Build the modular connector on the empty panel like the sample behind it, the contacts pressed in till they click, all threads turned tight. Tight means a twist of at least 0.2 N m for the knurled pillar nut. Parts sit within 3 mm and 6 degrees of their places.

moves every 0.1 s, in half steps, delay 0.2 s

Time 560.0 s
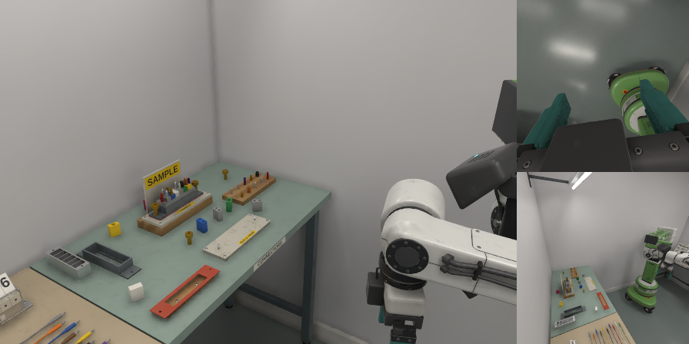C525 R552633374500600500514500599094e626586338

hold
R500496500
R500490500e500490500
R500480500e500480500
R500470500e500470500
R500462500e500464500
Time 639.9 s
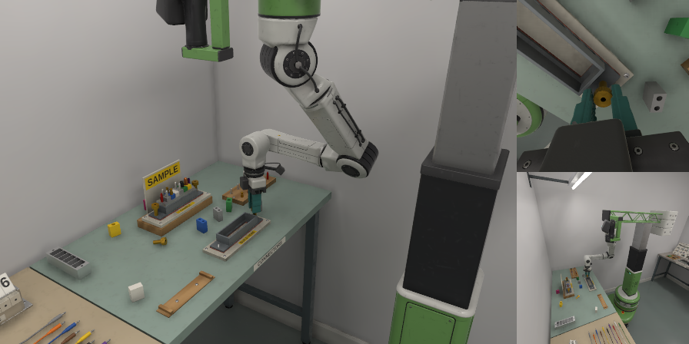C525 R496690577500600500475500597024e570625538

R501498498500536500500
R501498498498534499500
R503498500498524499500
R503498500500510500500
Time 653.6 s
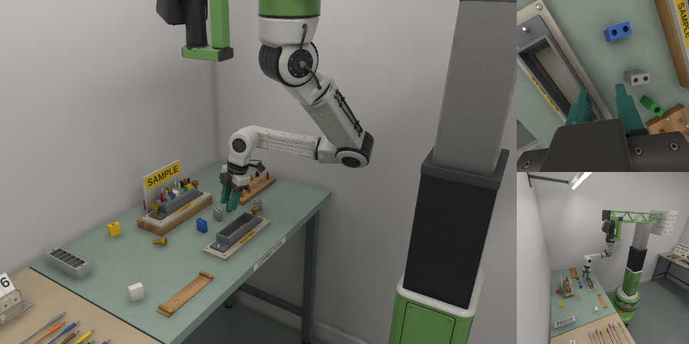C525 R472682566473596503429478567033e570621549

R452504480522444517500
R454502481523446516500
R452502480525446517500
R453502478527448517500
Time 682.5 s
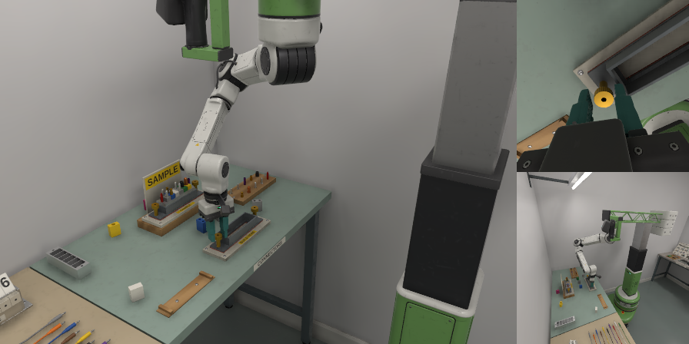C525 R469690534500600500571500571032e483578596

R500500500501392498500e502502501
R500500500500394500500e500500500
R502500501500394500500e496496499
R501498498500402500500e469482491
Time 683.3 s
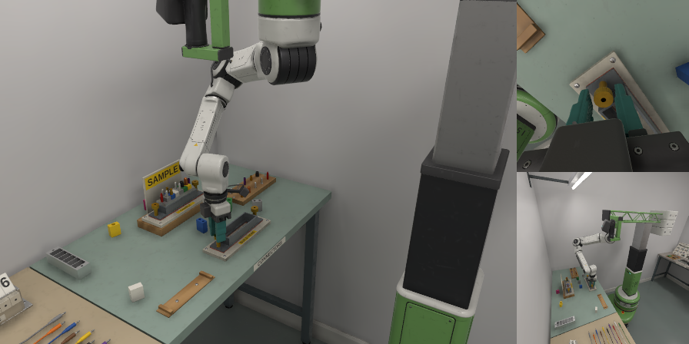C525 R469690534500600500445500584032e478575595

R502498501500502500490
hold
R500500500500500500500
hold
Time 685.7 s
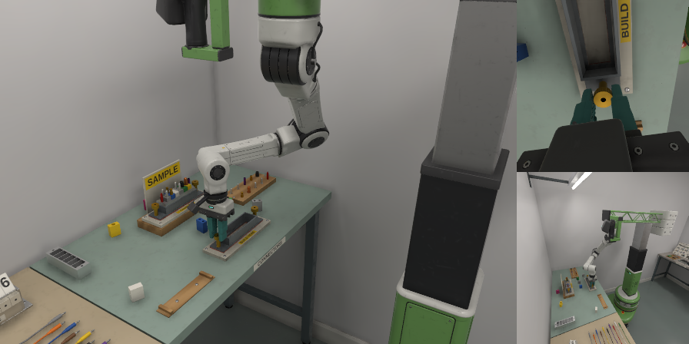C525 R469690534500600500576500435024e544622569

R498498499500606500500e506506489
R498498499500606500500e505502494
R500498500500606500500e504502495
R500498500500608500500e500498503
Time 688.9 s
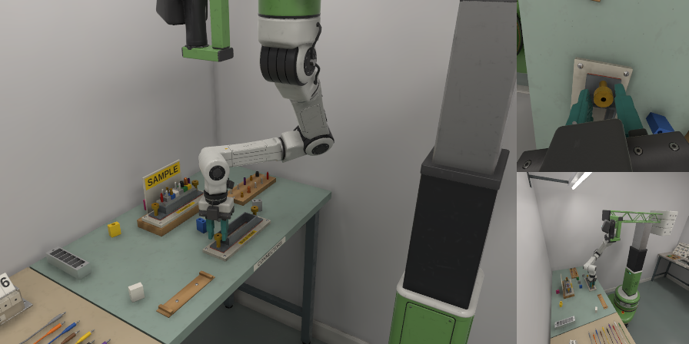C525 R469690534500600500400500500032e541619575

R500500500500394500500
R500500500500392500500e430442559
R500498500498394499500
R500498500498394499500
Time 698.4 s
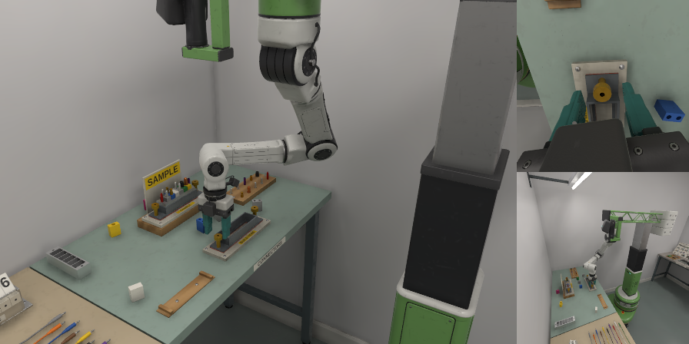C525 R467685534499600500408500539051e543623568

R405494475500464500500
R397506472500460500500
R397510472500458500500
R396510473500456503500
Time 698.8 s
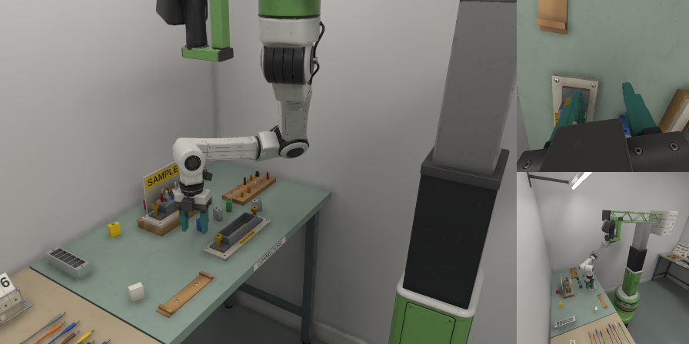C525 R447681529500600500401500515051e519626571

R396510476500454503500
R396512476502452501500
R396512476502452501500
R396510476500452503500
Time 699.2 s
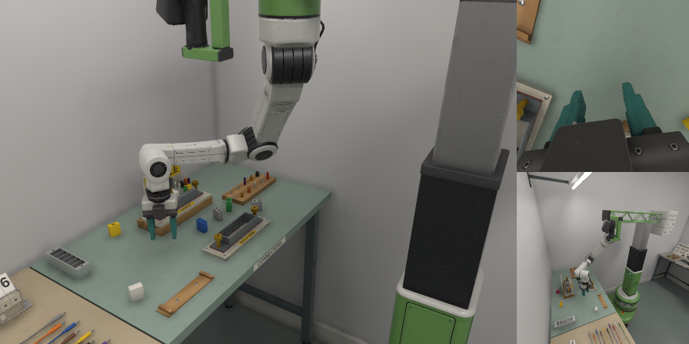C525 R425684523501600500402501480051e495624568

R395510475499454502500
R395510475499454502500
R395510475500454503500
R396510476500456503500
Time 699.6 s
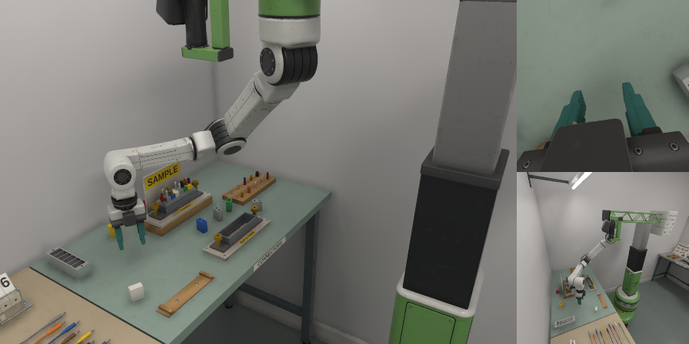C525 R403686517501600500415501448051e471616561

R395510478500458503500
R399508478500462503500
R410508482500468503500
R432506489500476503500
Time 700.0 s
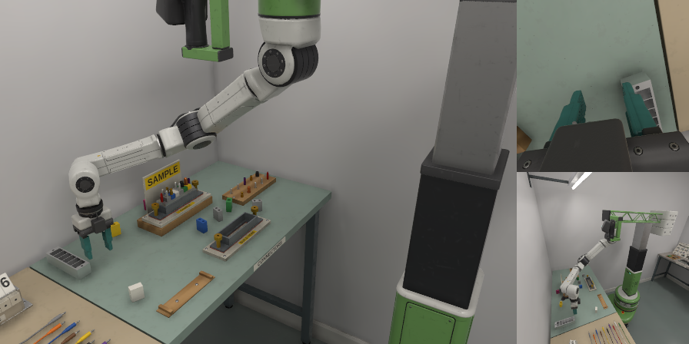C525 R381688511501600500435500424051e451607547

R455502495500486503500
R477500500500494503500
hold
R499500504500500500500
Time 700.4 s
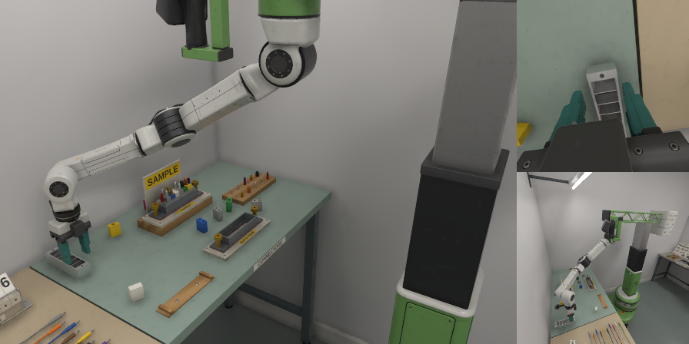C525 R370689508500600500445500417051e443601536

R500500503
hold
R500500500
R500506500
R500512500
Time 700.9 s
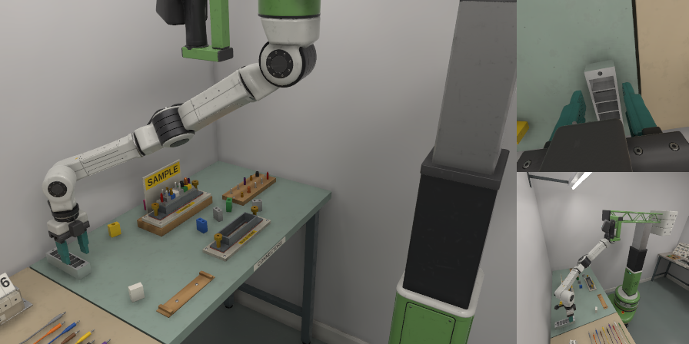C525 R370689509500600500445500417051e443601536

R500522500
R499530502
R498526499
R500516500
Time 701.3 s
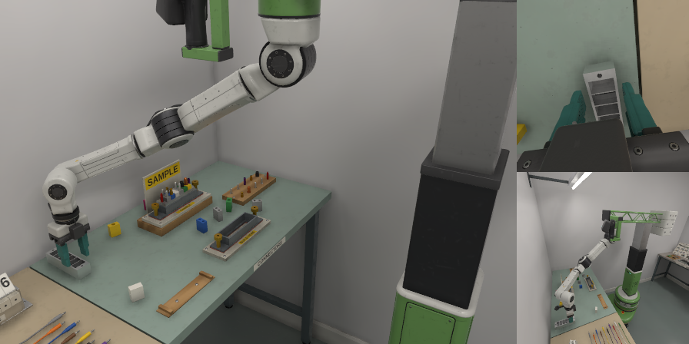C525 R370693509500600500445500417051e442602532

hold
hold
R500500500
R500500500
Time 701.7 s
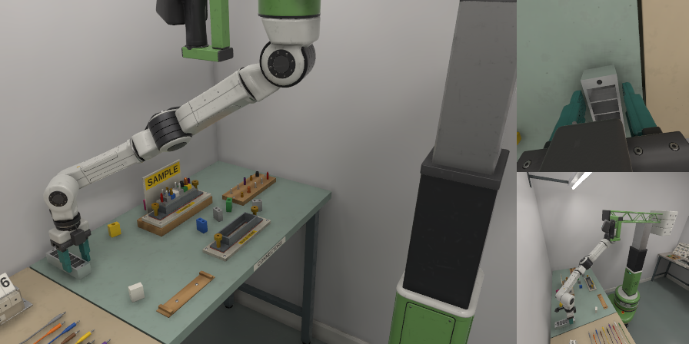C525 R370696509500600500445500417051e442602530

hold
R500498500500500500487
hold
hold
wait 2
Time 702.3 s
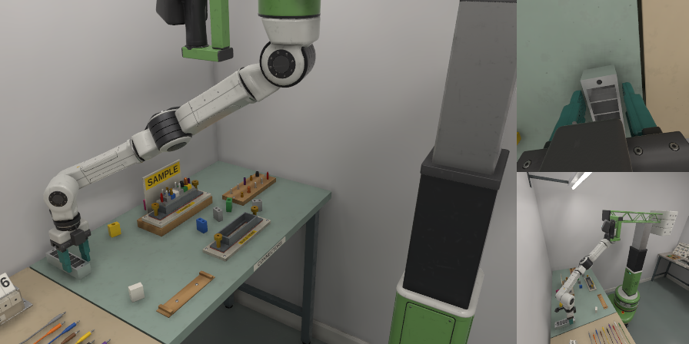C525 R370696509500600500445500417051e442602530

hold
R500498500
R502486501500500500494
R507472503500498500500
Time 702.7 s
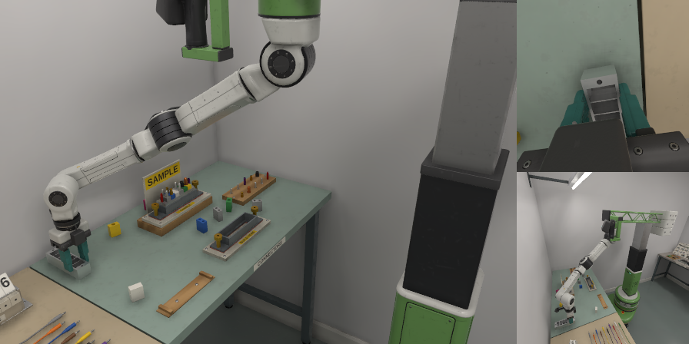C525 R370696509500600500445500417042e442602530

R530462517502490501500
R557462528502482501500e546514606
R580468538500474500500
R592476542498470499500
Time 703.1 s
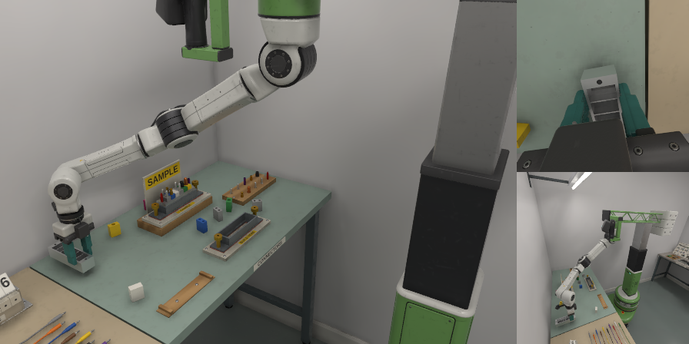C525 R376690512499600500451500413042e448604545

R597480545498468499500
R599480546500466500500
R599480546501466498500
R596480546501464498500
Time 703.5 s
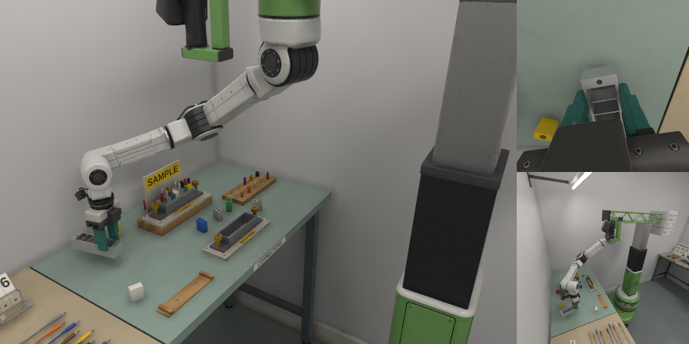C525 R397685521499600500473500404042e464607566

R596480546500462500500
R598480547500462500500
R598480547500462500500
R596480546500462497500
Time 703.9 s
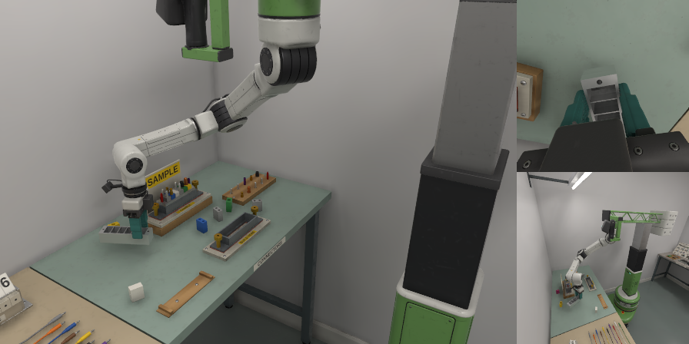C525 R418681531499600500500500400042e482605581

R596480546500460497500e584468552
R596480546500460500500e595470545
R598480547500462500500e597466542
R596480546500462500500e591454540
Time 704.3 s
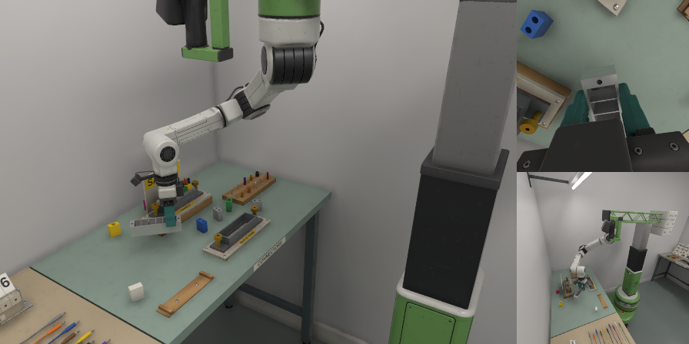C525 R439677541500600500529500404042e501598593

R596480546500462500500
R596480546500462500500
R596480546500464500500
R596480546500466500500
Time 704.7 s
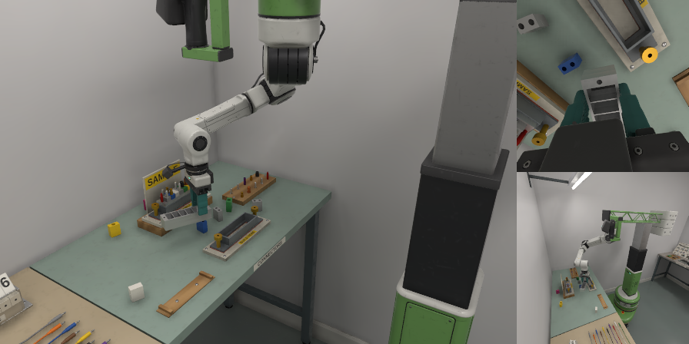C525 R460673551500600500555500416042e520586601

R596486546500466500500e588428509
R593496547498468499500e584434501
R578524540498470499500
R557554528500474500500
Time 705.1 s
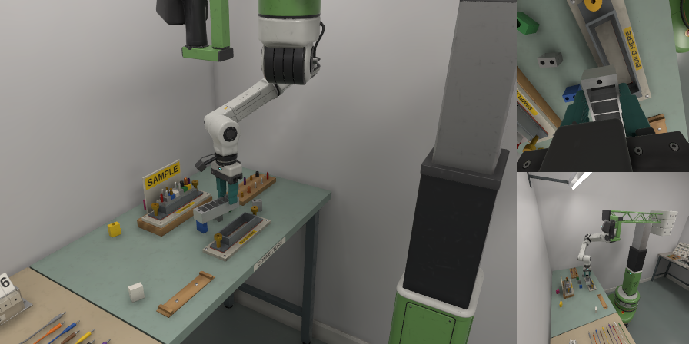C525 R481671561500600500574500433042e539571603

R532556515500480500500
R513540506500488500500
R503520500
R500506500
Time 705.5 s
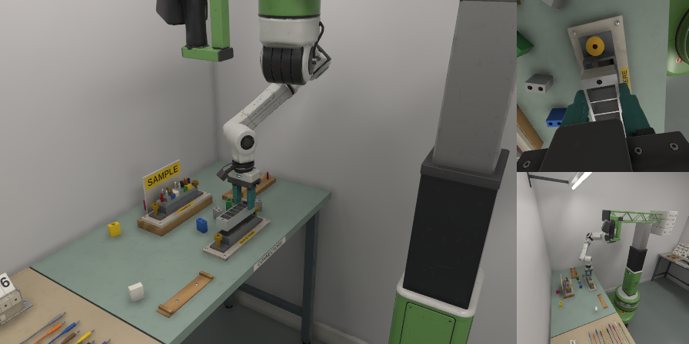C525 R489682565501600500584500445042e542572602

hold
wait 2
R498498499
R498502499499500502500
R498504499
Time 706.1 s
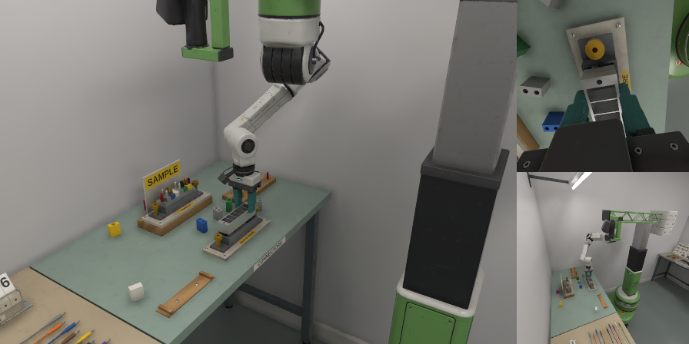C525 R489683565501600500584500446042e542572602

R501504498
R501504498
R500506500
R498508499
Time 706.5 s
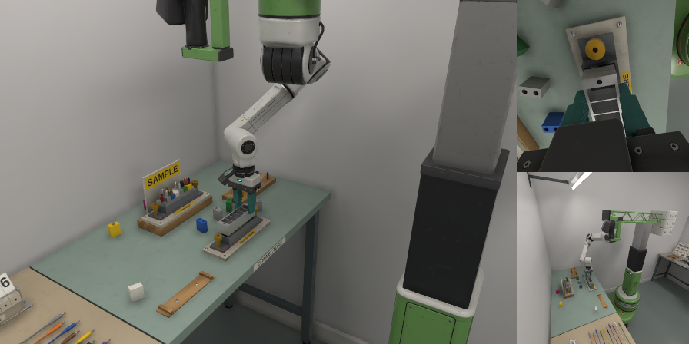C525 R489684565500600500584500446042e542573602

R498508499
R500508500
R500508500
R500508500
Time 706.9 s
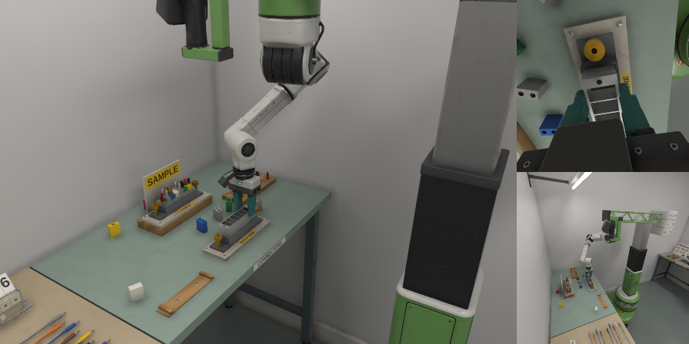C525 R489686565500600500584500446042e541575601

R500508500
R500508500
R500508500
R500508500
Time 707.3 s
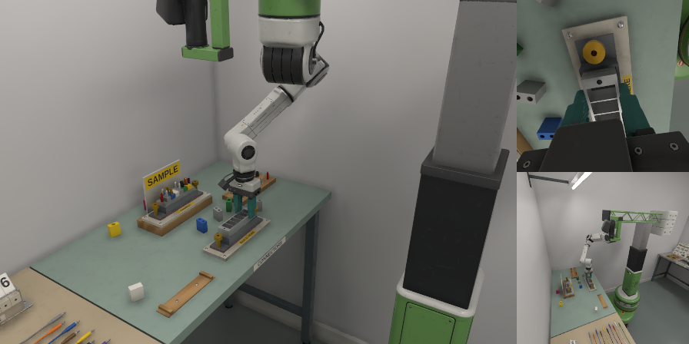C525 R489689565500600500584500446042e541577601

R500508500
R500508500
R500508500
hold
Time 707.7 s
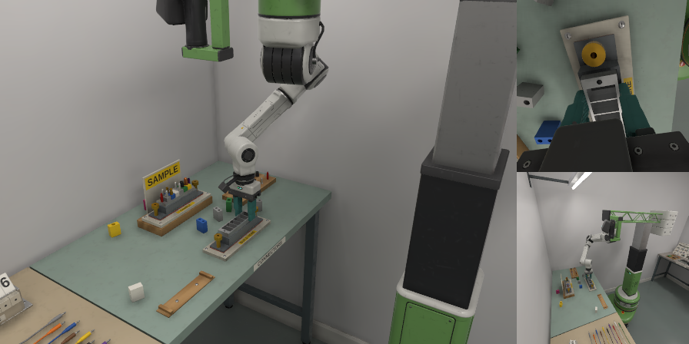C525 R489691565500600500584500446042e541578601

R500498500
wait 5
R500500500500500500510
R500500500500500500506
hold
hold
hold
hold
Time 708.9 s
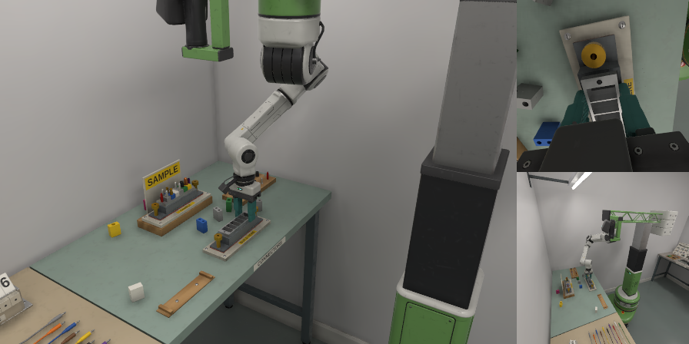C525 R489691565500600500584500446045e541578601

R498492499
R498480499
R489466494
R467452481
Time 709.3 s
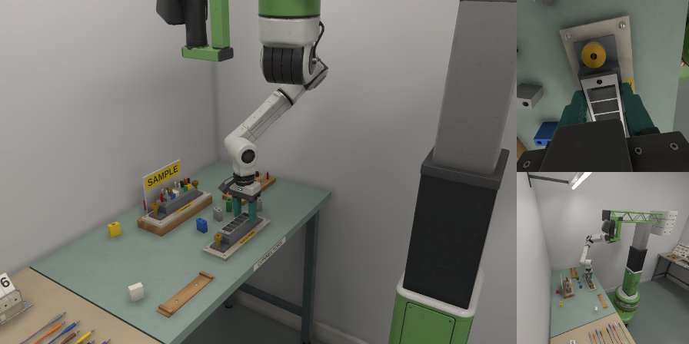C525 R489690565500600500584500446048e541577601

R442456467
R423478456
R411496452
R404504454e411552490
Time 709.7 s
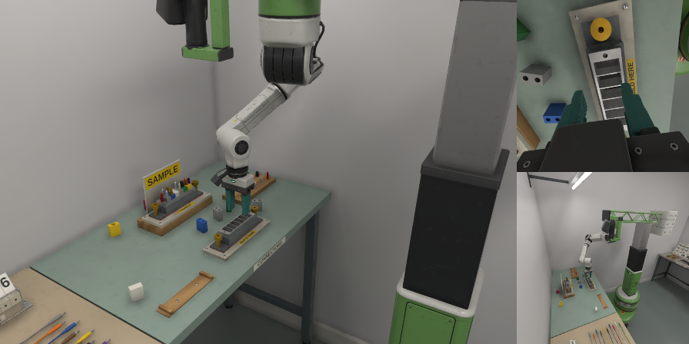C525 R480682560500600500584500446048e531578603

R402506463
R399508473
R396506486
R396506496
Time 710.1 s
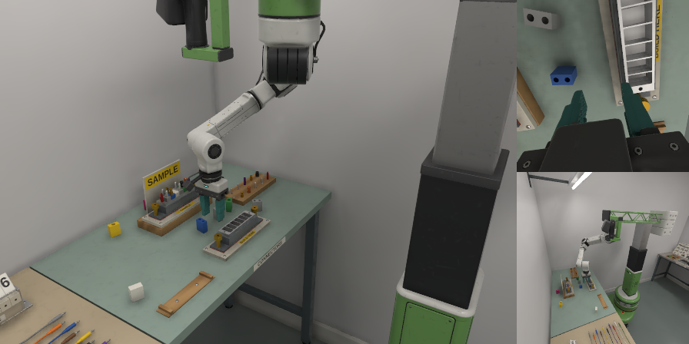C525 R459683551500600500584500446048e511587600

R395506503500492500500
R394506508500476500500e422506476
R395506513500458503500
R399506514500440503500
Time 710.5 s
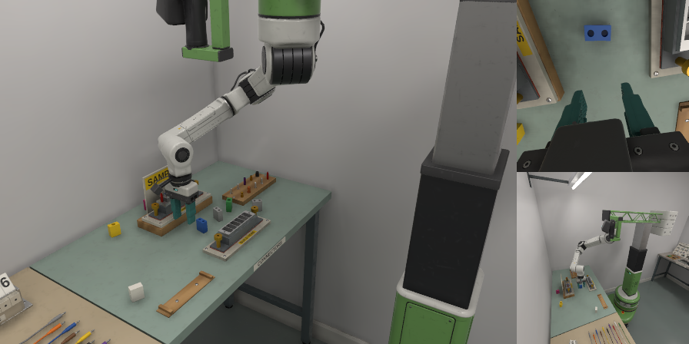C525 R436684551501600500587499450048e492590595

R400506513499430502500
R403506512500426500500
R408506513502426501500
R406504512500424503500
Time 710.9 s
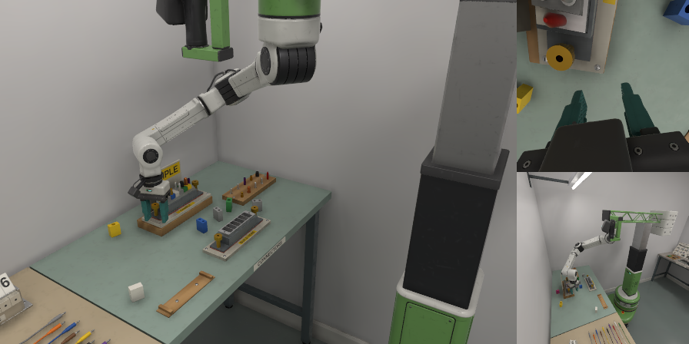C525 R414686553501600500600499493048e474588588

R406504512499426502500
R407506510500432500500
R421504509502444501500
R445502508502462501500
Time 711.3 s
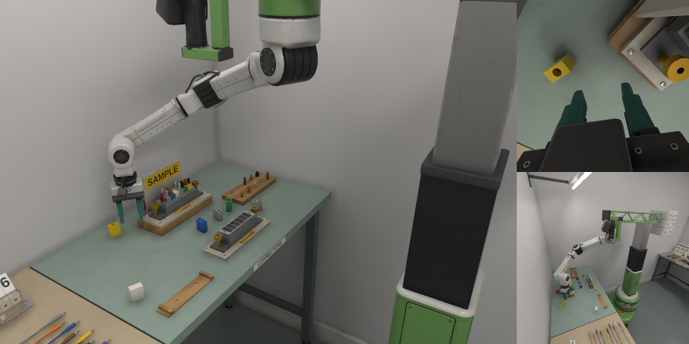C525 R393687556501600500589500546048e460588576

R469502506502480501500
R488502503499492502500
hold
hold
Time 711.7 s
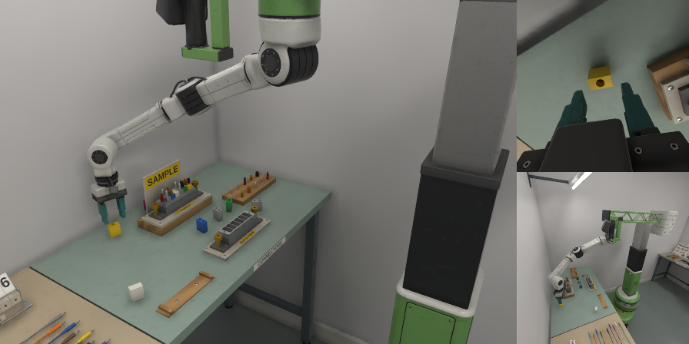C525 R382688557500600500575500566048e454590569

hold
R500506500
R500514500
R501526498
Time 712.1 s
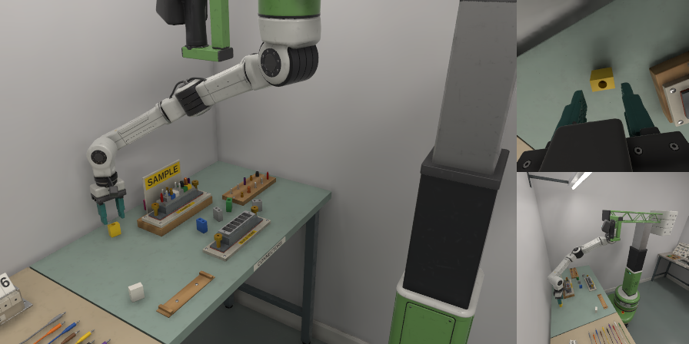C525 R382688557500600500575500567048e454590569

R501532498502502501500
R501528498
R500518500
R500510500
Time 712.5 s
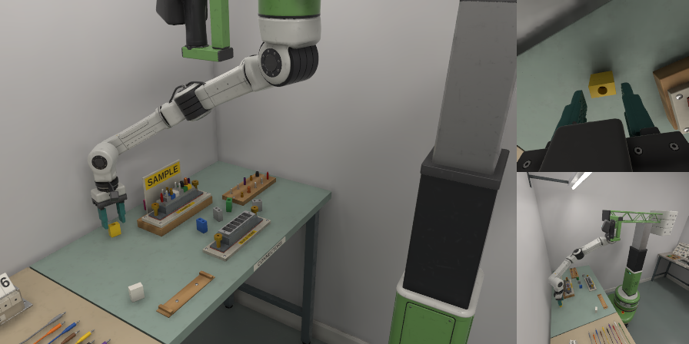C525 R382694557500600500575500566048e453594565

hold
hold
hold
R502498501500500500483
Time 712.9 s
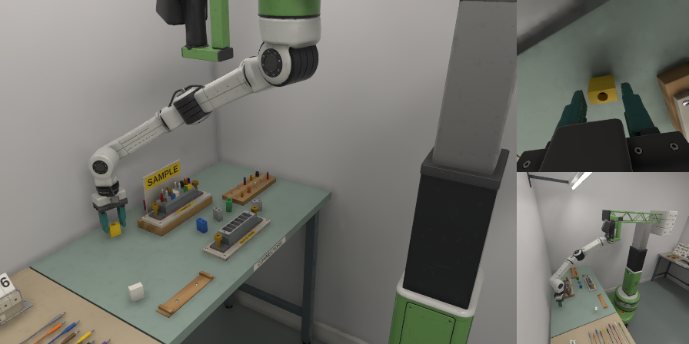C525 R382696557500600500575500566048e453595565

hold
hold
hold
hold
R498500499500500500495
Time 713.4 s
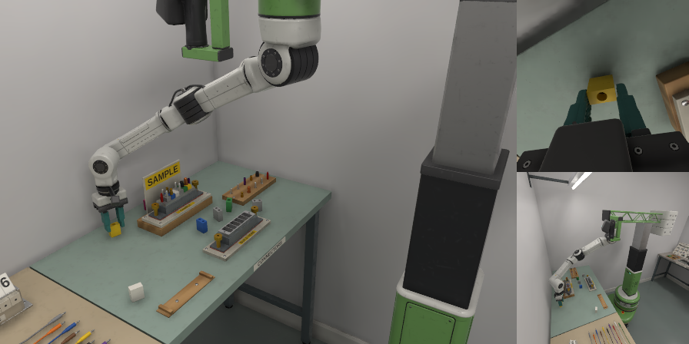C525 R382696557500600500575500566033e453594565

hold
hold
R502492501
R503478500
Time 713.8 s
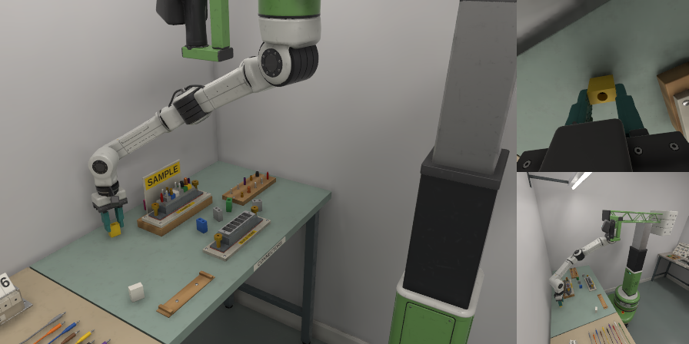C525 R382696557500600500575500566033e453595564

R511458496500504500500
R527438488498510499500
R553434481498518499500
R578450473501524498500e553468568
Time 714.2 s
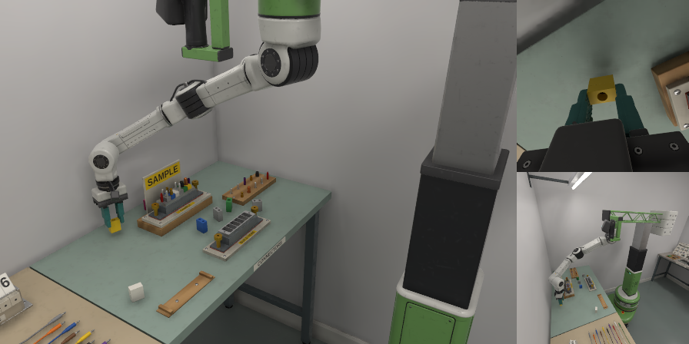C525 R385687556499600500578500563033e456589572

R596472467501530498500e558482559
R601486466498534499500
R604492476498536499500
R607494485498538499500
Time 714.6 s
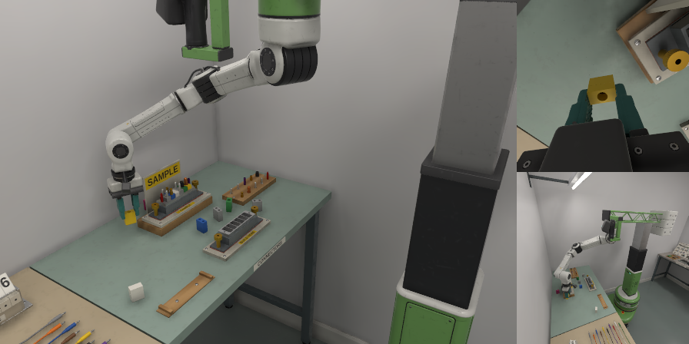C525 R404680550499600501589500545033e468583586

R608496497498538499500
R608496509500538497500
R606496518500538497500
R605494522500540500500e598498535
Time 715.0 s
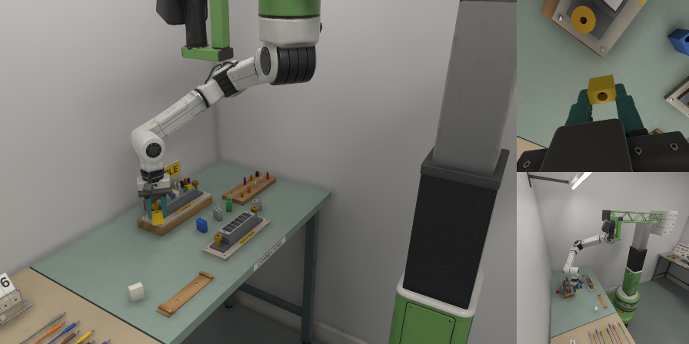C525 R427679549500600500598500519033e484582595

R604494527500540500500e604500530
R603496528500538500500e605496522
R603496528500538500500e607492517
R603494528501536498500e609490511
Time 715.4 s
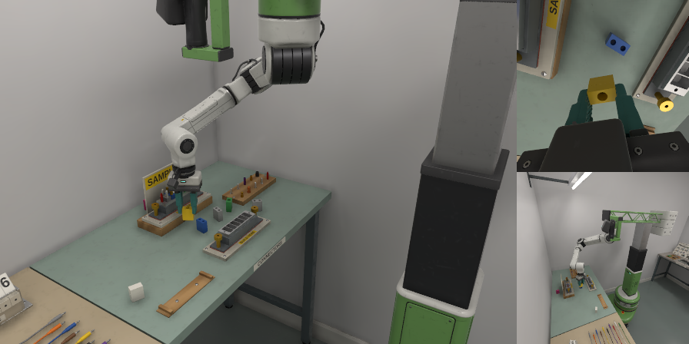C525 R450678554500600500599501489033e506581602

R603494528500536497500
R602494530498534499500
R600498529500532500500
R595504525500528500500
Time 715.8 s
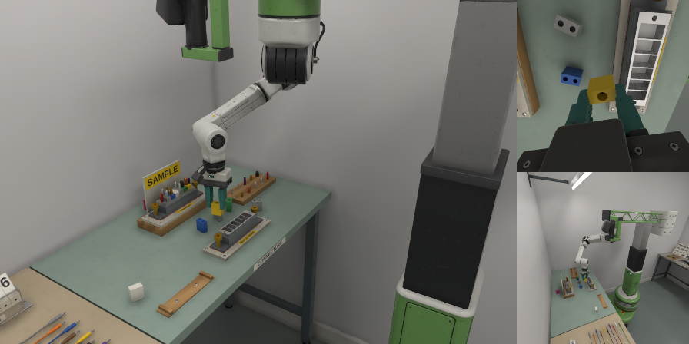C525 R472677561500600500593500463033e531578603

R576510520500522500500
R547516515501514498500
R521514506501508498500
R506506502
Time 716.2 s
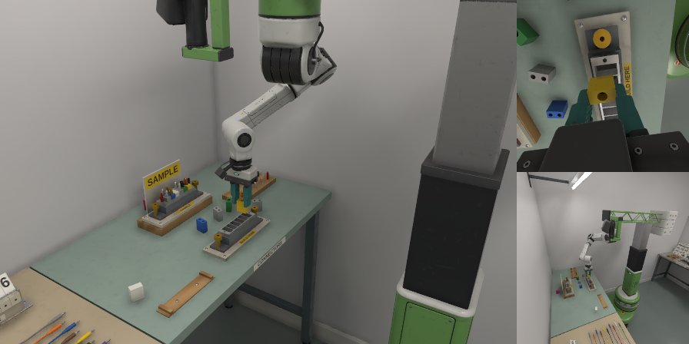C525 R488679565500600500585500448033e548575599

hold
R500500500
hold
R500502500
R500504503
